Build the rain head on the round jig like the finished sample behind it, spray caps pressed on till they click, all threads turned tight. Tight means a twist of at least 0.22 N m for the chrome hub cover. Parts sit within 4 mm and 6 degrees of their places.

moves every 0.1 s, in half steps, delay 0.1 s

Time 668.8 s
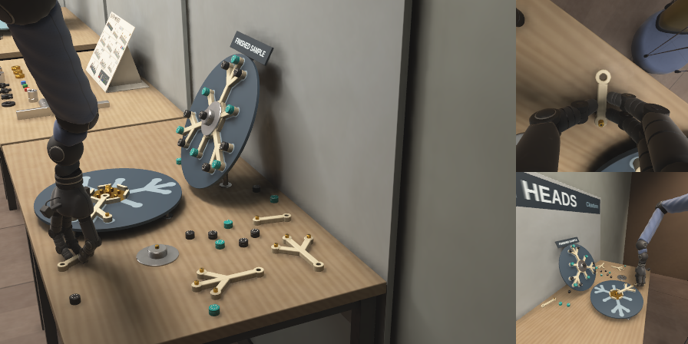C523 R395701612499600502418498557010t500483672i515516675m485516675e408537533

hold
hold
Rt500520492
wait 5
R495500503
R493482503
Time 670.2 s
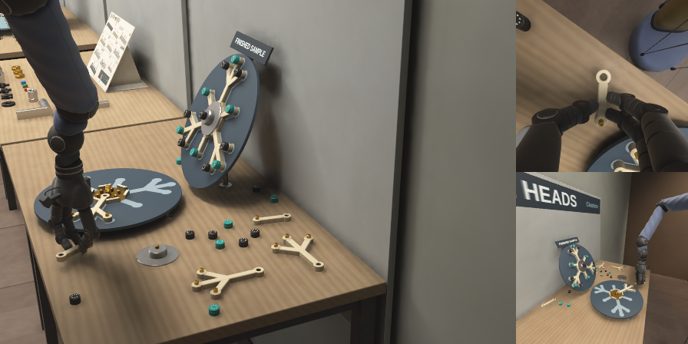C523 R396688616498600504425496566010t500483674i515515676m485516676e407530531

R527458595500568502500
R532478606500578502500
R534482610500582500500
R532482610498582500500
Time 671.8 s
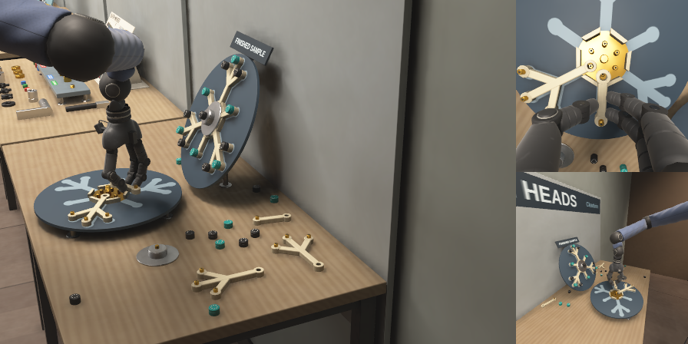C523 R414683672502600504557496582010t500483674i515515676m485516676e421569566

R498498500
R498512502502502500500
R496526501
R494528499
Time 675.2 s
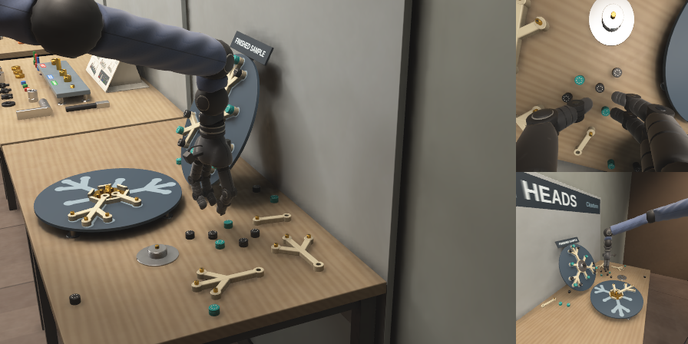C523 R478682638498600503424497565030t500473676i515525678m485525678e419556556

R596500447498432498500
R591500450500434498500
R591500450498436498500
R588498454498438498500
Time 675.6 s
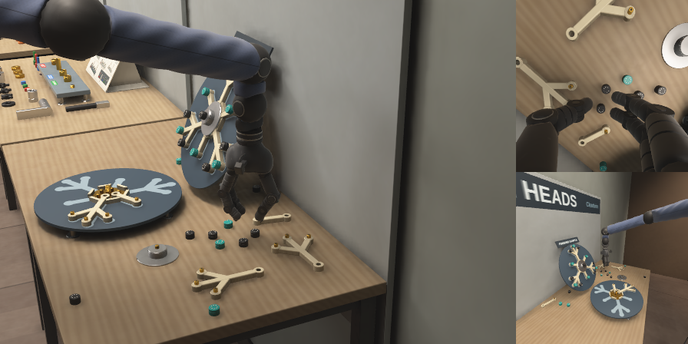C523 R499683626497600502402497521030t500473676i515525678m485525678e422559563

R584498455498440498500
R582500455498442498500
R579502460498444498500
R566510466498452498500
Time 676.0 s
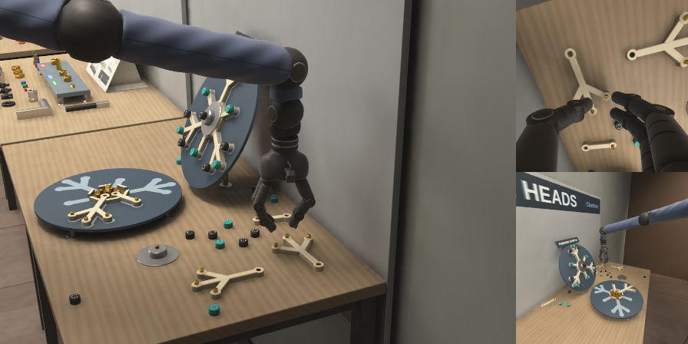C523 R518684616497600501402497478030t500473676i515525678m485525678e426563578

R550520475498462498500
R528524483498476498500e513530612
R511520494498488498500e507522591
R500510498
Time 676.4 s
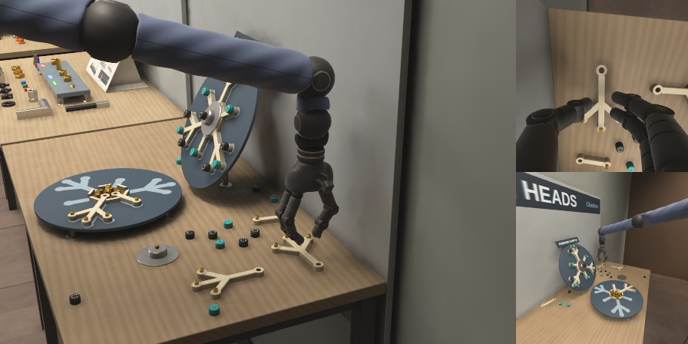C523 R528689611496600500410496456030t500473676i515525678m485525678e429567594

R494502499
hold
hold
hold
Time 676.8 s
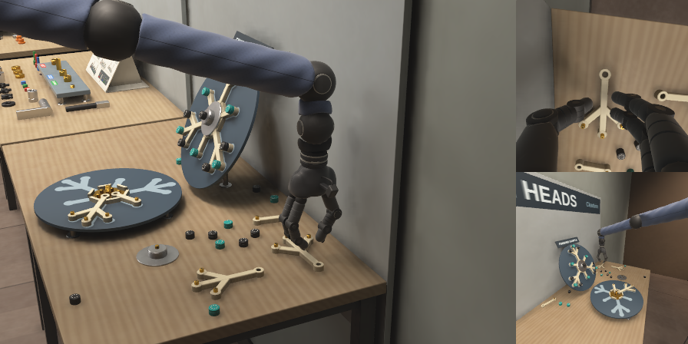C523 R529690611497600500411497455030t500473676i515525678m485525678e429567596

R484514499498498500500
R480528498498496500500
R482536499498496498500
R486534497
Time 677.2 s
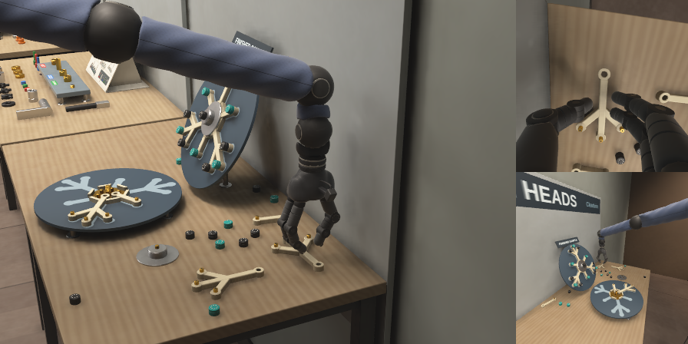C523 R528696611498600498412497453030t500473676i515525678m485525678e428570596

R487530495
R490522498500500500500
R490510500
hold
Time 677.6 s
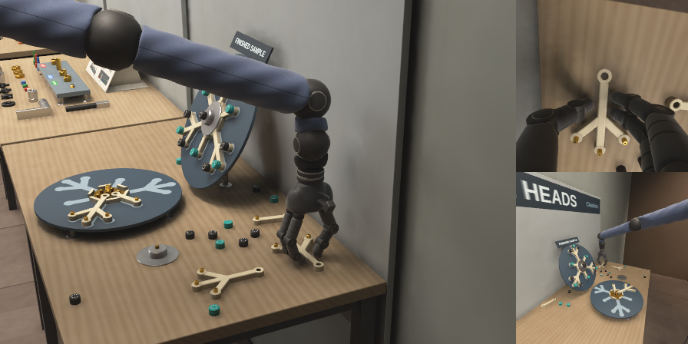C523 R529700611498600499412497453027t500475675i515525678m485526678e428574604

Rt500497502
Rt500496502
Rt500500502i500496500m500496500
Rt500501502m500495500
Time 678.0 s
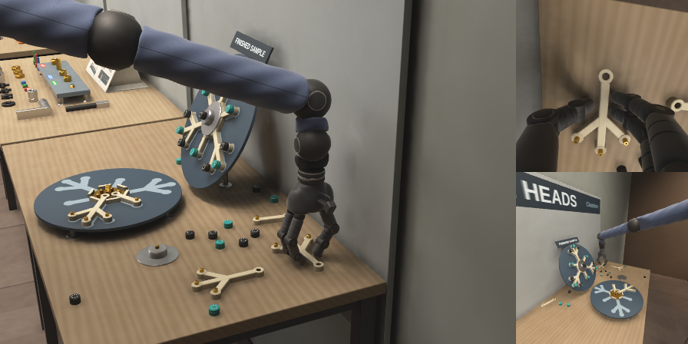C523 R529700611498600499412498453027t500476675i515525678m485526678e428575605

Rt500502501i500495500
Rt500502501i500495500m500495500
R480508496t500502501i500495500m500495500
Ri500495500
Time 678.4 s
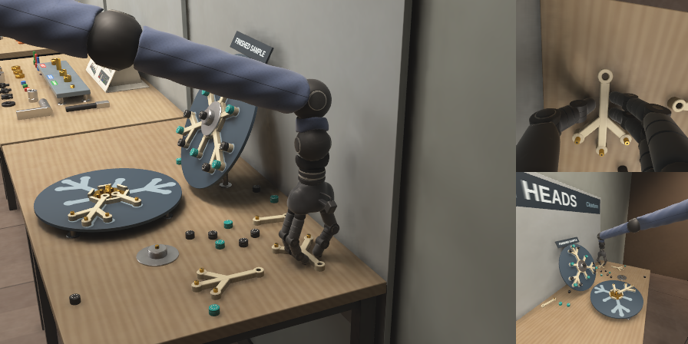C523 R529700611498600499412498453020t500478676i515520678m485522678e428575605

Rt500503501i500495500m500495500
Ri500495500m500495500
Rt500503501i500495500m500495500
Rt500499501i500499500m500499500
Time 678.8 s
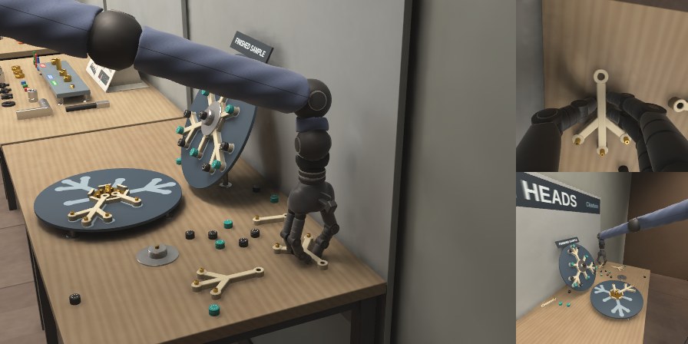C523 R529700611499600499412499453014t500480676i515515678m485518678e428574604

Rt500509497i500492497m500492497
Rt500520491i500484493m500484493
Rt500528486i500478489m500478490
hold
hold
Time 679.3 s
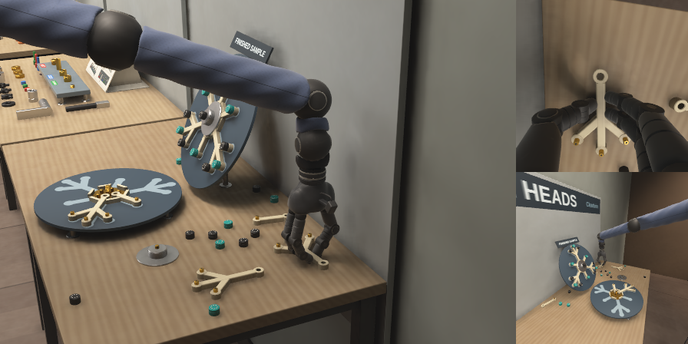C523 R530700611499600499412499453009t500481675i515513677m485515677e428574604

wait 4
R477504493
R477502493
R476484495
R474464497
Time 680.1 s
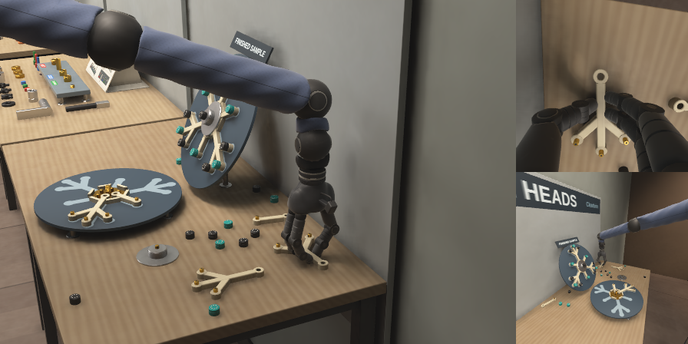C523 R529700611498600499412498453009t500482675i515513677m485515677e428573600

R465450501500506502500
R453446509500512500500
R448448514502514500500
R435462522502520502500
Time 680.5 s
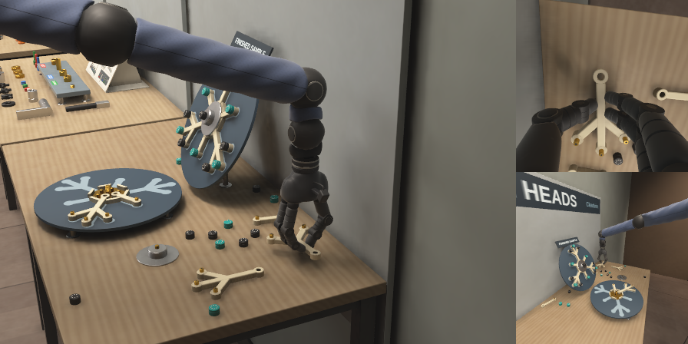C523 R522690612499600498409498459009t500482675i515513677m485515677e426564578

R419478531502526502500
R406488535502532500500
R395486537502536500500
R387484539502538502500
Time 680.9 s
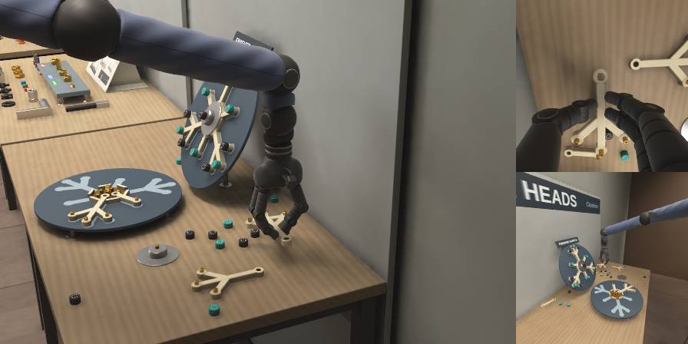C523 R506687619499600498403499477009t500482675i515513677m485515677e422558562

R386484541504538503500
R384486543502540500500
R384486543502540500500
R384486543502540502500
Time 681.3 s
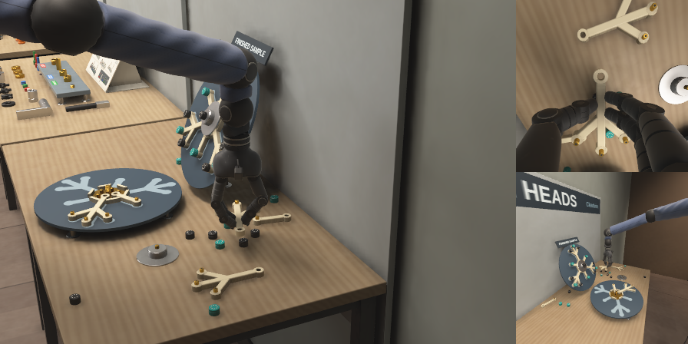C523 R479684628500600499400500508009t500482675i515513677m485515677e418552551

R385486545504540503500
R389486548502540502500
R391488556502540502500
R398488566502540502500
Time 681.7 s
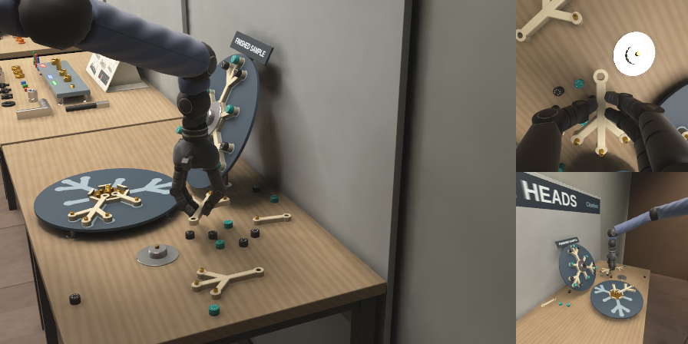C523 R458682637500600500406500533009t500482675i515513677m485515677e416550548

R404490575502540502500e511518527
R414490585502540502500
R423492593502540502500
R428494596502538502500
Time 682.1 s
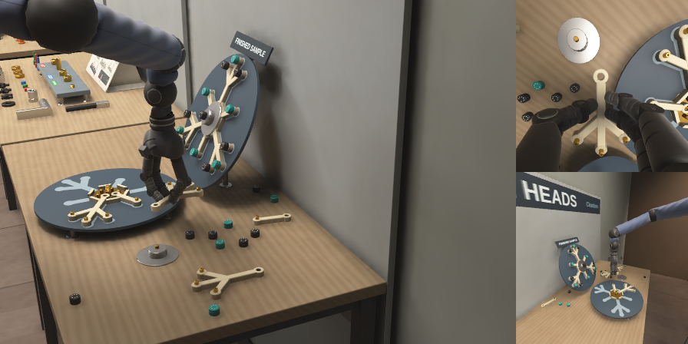C523 R439680654499600501419499559009t500482675i515513677m485515677e419556556

R430492600500538500500
R430492600500538500500
R432494601502538500500
R437496592502536500500e513540578
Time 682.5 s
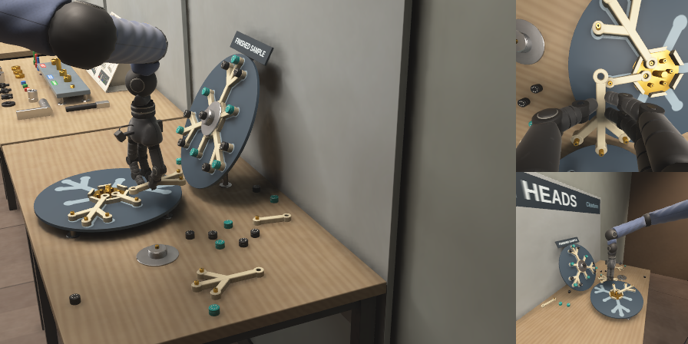C523 R425679675499600502439498579009t500482675i515513677m485515677e423567572

R444502577500530500500e516516574
R461510556500522500500e515498558
R475518532502514500500
R488518512
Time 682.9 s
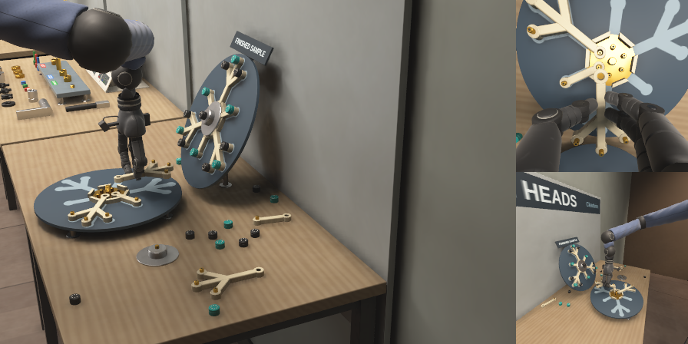C523 R416681690500600503456498590009t500482675i515513677m485515677e426570585

R494510501
R498502500500500500500
hold
R498496502
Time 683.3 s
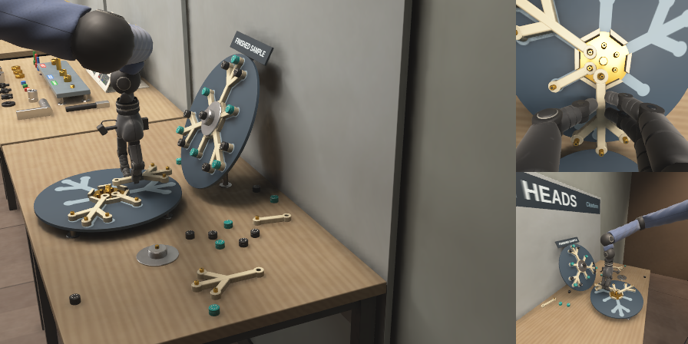C523 R415684691499600503458497590009t500482675i515513677m485515677e426571585

hold
hold
R500506500502508500500
R502518500504514501500
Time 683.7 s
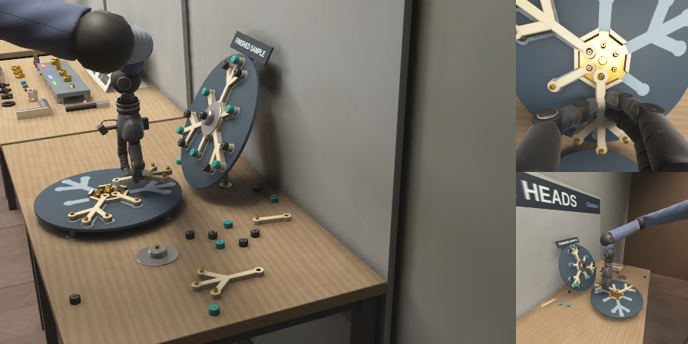C523 R415684691499600503459497591009t500482675i515513677m485515677e426571585

R502522500504512501500
R500520500
R498518500
R496514499
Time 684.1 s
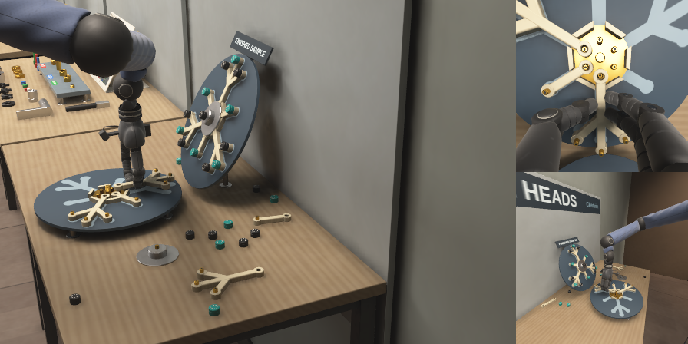C523 R416690692499600505464495593009t500482675i515513677m485515677e425573585

R496508499
hold
R498498500
hold
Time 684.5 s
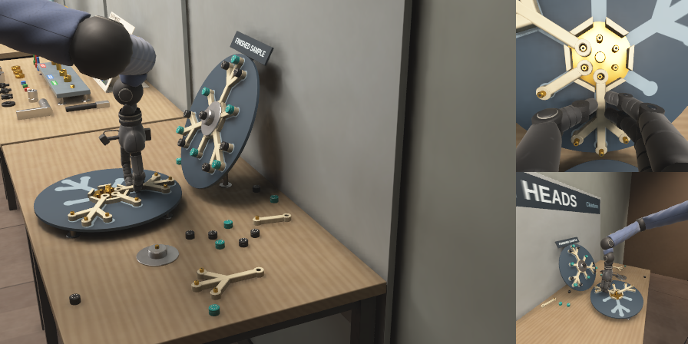C523 R416691691499600505464495593009t500482675i515513677m485515677e425574585

Rt500520491i500484493m500484493
Rt500507498i500494498m500494498
R498496500t500499500i500501500m500501500
Rt500498500i500502500m500502500
Rt500497500i500503500m500503500
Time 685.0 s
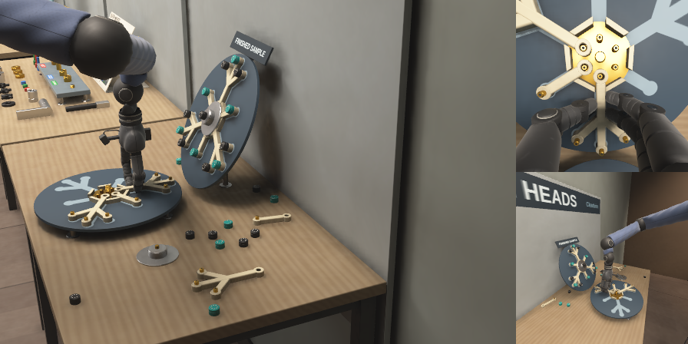C523 R416691692499600505464495593013t500480675i515515678m485517678e425574585

Rt500496500i500503500m500503500
R496496499t500492501i500510500m500507500
R496494499t500490501
R498488500t500491501m500505500
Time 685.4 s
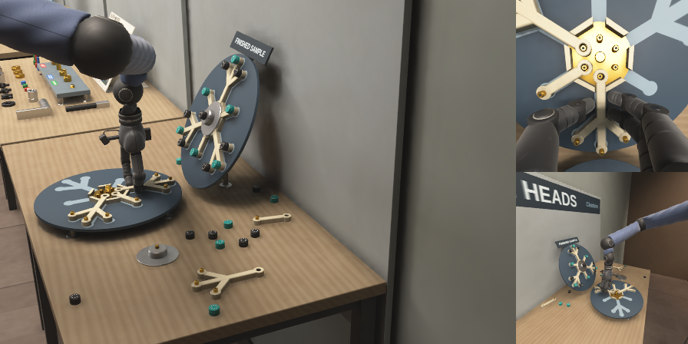C523 R416691691499600505464495593027t500473676i515523678m485523678e425573584

R498470498t500496501
R503452493t500503500
R525448468t500504500
R546458440
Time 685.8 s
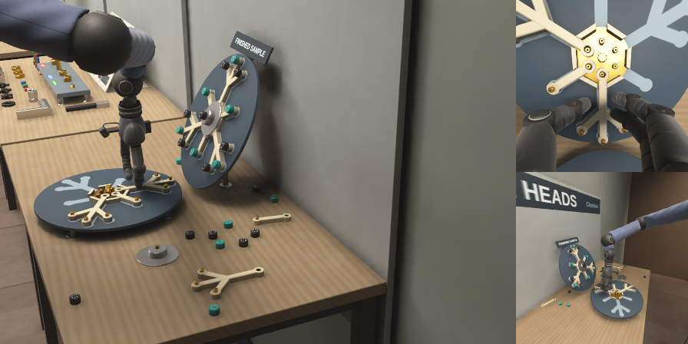C523 R418683689499600505464495593031t500471676i515526678m485525678e425569580

R565474415498502500500
R575488407
R580496403500502500500
R577498405500502500500
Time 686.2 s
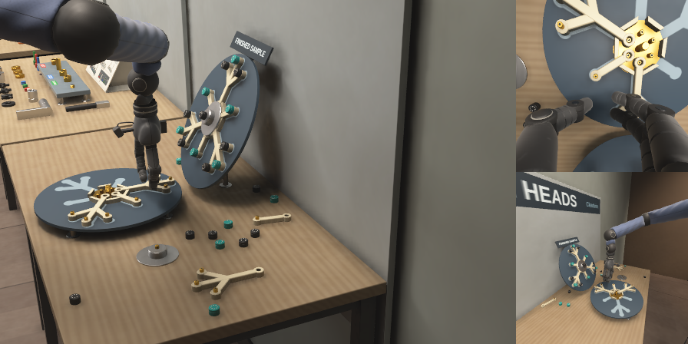C523 R434680670499600505465495594030t500473676i515526678m485525678e422560564

R578496403
R575496405
R576496403500502500500
R579496407
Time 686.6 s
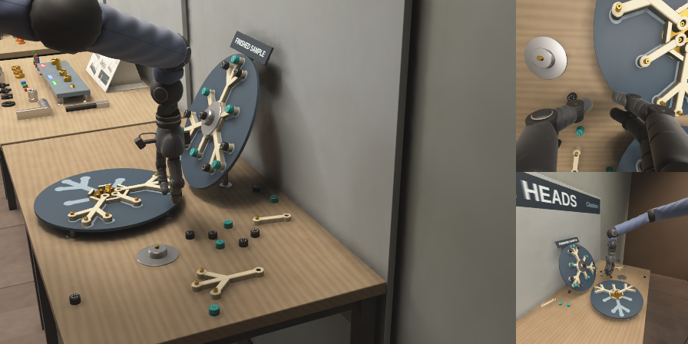C523 R450680649499600505466495594030t500473676i515526678m485525678e418552551

R587496417498502498500
R594500433498504498500
R603502471e513510527
R612502509e525532560
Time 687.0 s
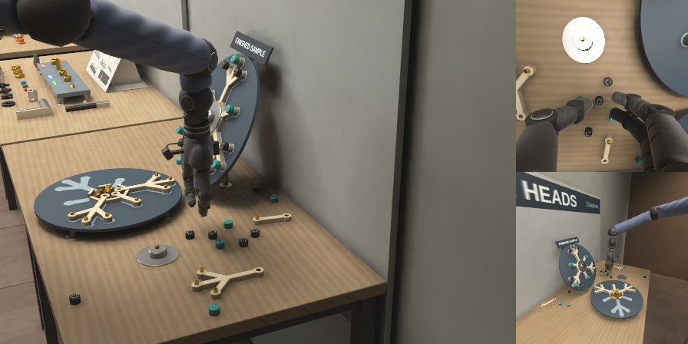C523 R472681636498600505468495595030t500473676i515526678m485525678e417549549

R614502551498502498500e535550592
R604506573
R588508582498502498500
R583506577
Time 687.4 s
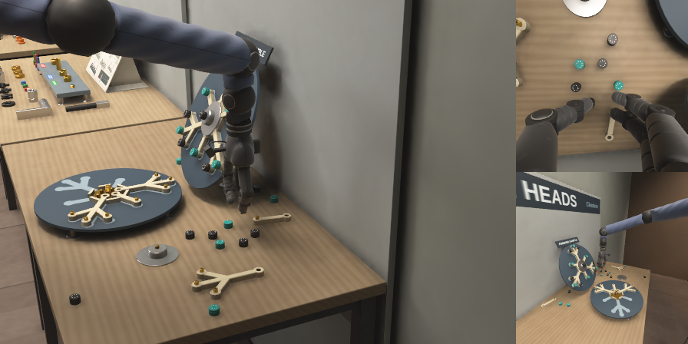C523 R493683647498600504469495595030t500473676i515526678m485525678e424559569

R567514564
R548522548499502496500
R527524530
R510524514
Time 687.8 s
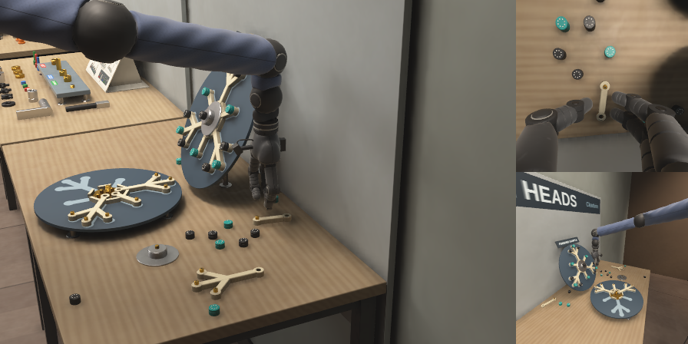C523 R505687658499600504470496595030t500473676i515526678m485525678e427566587

R499516506
hold
hold
hold
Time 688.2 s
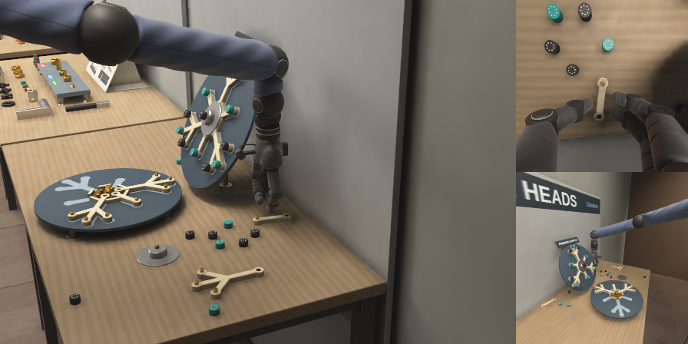C523 R506690659499600504470496595030t500473676i515526678m485525678e427567588

hold
R498496500
R498498500
R496512499500504500500
R494526499500506500500
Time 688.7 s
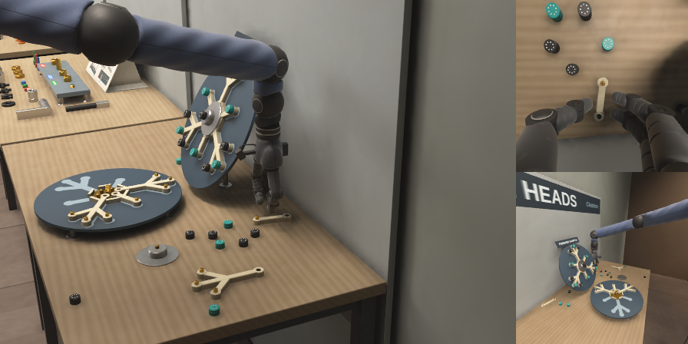C523 R506692659499600504472496596030t500473676i515526678m485525678e427568589

R492534498500506500500
R494534501500504500500
R496530499
R496520499
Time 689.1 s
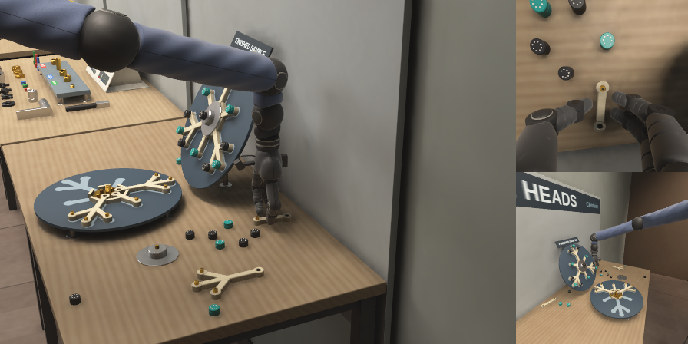C523 R505699659499600504474496597030t500473676i515526678m485525678e427572591

R496510499
Rt500500501
hold
hold
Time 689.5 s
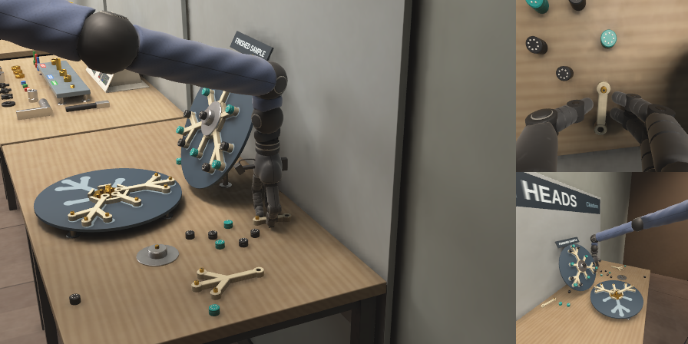C523 R505700658500600503474497597029t500474676i515526678m485525678e427573592

Rt500503501i500496500m500496500
hold
Rt500503501i500496500m500496500
Rt500504500i500496500m500496500
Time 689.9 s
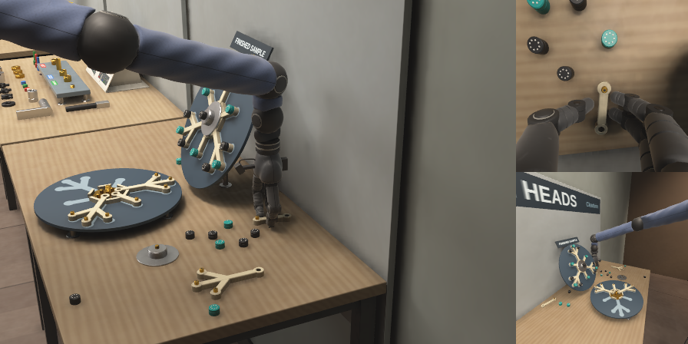C523 R506699658500600503474497597023t500475676i515522678m485521678e427573592

Rt500504500i500496500m500496500
Rt500505500i500496500m500496500
Ri500496500m500495500
Rt500505500i500496500m500495500
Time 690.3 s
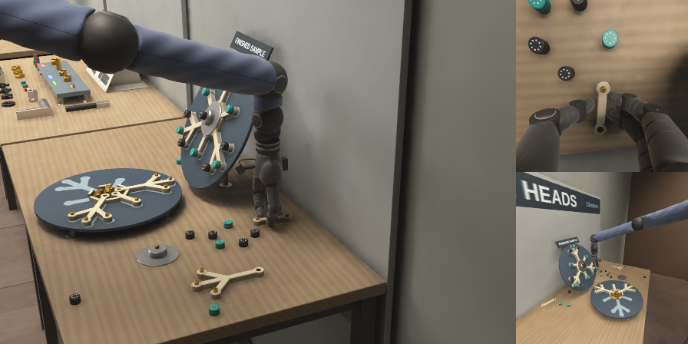C523 R506699658500600502474498597017t500477677i515517678m485516678e427573592

Rt500505500i500496500m500495500
Rt500505500i500496500m500495500
Rt500503500i500496500m500495500
Rt500502499i500499500m500499500
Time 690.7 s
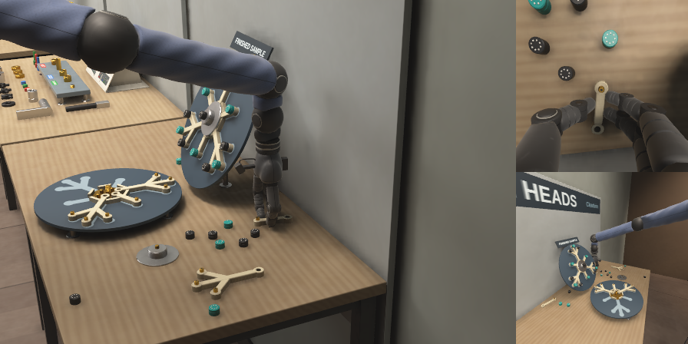C523 R506699658500600502474498597013t500477677i515514678m485512679e427573592

Rt500513495i500493497m500493496
Rt500524490i500485493m500485493
Rt500531485i500479490m500479489
Rt500529486m500479490
